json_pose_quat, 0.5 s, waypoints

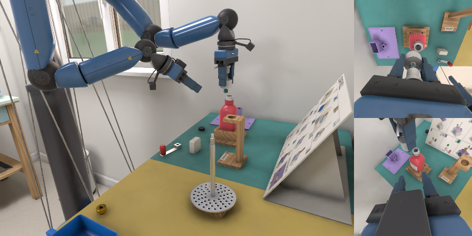R 495 -3 229, 68 35 -64, 46 -89 0, 46. L 611 62 232, 0 0 -100, -51 -86 1, 42. Base. Camera 601 -879 434, -19 92 -35, 98 18 -6
{"right": {"position": [0.495, -0.003, 0.229], "rotation": [0.099, -0.880, -0.213, -0.412], "gripper": 0.046}, "left": {"position": [0.611, 0.062, 0.232], "rotation": [0.003, 0.964, -0.266, -0.002], "gripper": 0.042}, "base": [0.000, 0.000, 0.000]}

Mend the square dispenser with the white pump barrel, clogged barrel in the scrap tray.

{"left": {"position": [0.614, 0.057, 0.231], "gripper": 0.033}}
